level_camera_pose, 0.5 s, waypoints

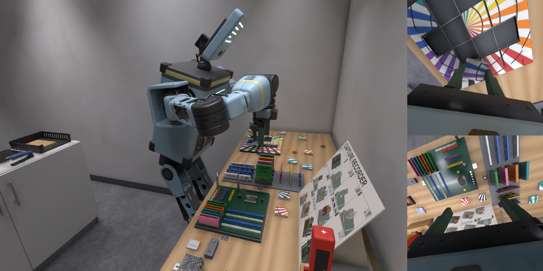R 221 325 851, -1 100 0, 41 0 91, 110. L 314 542 1357, 0 100 0, 50 0 -86, 46. Base. Camera 602, -2 34 94, 100 6 0
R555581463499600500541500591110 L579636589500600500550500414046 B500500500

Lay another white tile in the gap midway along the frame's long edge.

L574639613500600500591500460037
